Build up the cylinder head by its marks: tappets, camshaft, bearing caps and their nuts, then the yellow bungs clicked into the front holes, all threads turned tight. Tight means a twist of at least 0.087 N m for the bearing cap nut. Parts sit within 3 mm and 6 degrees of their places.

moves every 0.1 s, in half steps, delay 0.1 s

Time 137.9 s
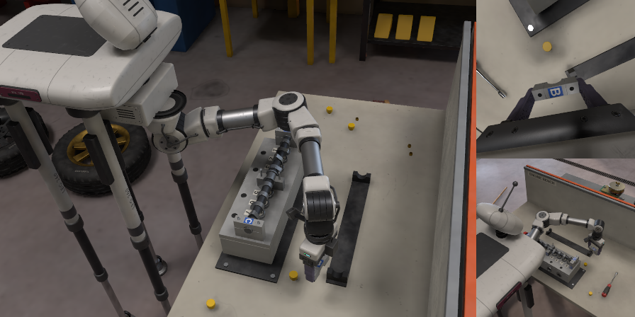C543 R520768432500600499561500579080e514713521

R467444594501552502500e496486592
R468444596501552502500
R468444596501552502500
R470444595500552500500
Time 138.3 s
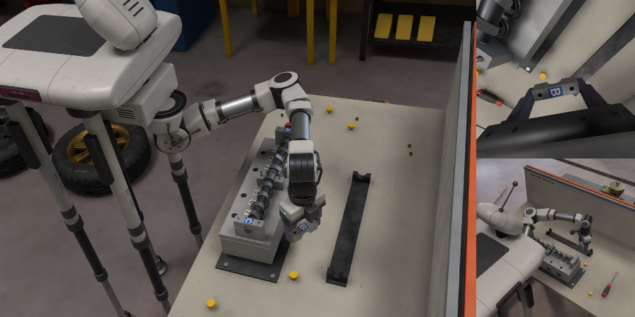C543 R513758450500600500584500554080e513709540

R470446595500552500500e472474591
R466450597501552502500e463466592
R464458601501550502500e459478593
R464470604501550502500e449480599
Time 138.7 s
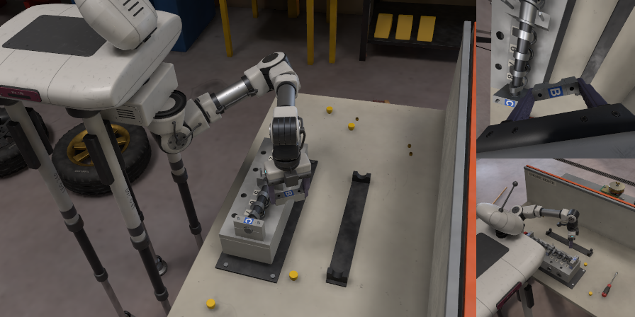C543 R505746472501600500599499515080e506704560

R465478605501552502500e442490601
R465484605501552502500e432492603
R466494597501548502500e434506595
R477512566501534502500e448504566
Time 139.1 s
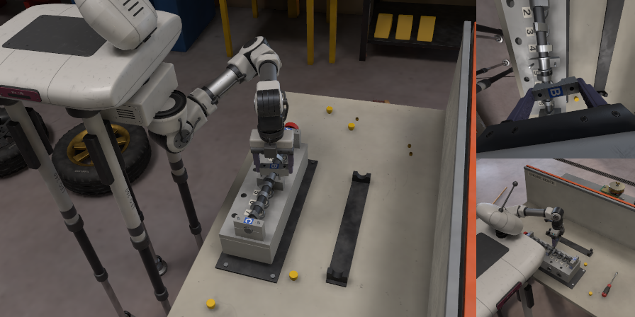C543 R498742494501600500597499478080e494702581

R489526534501520502500e465496538
R496524512500510500500e482496517
R498514504e493502507
R501506502
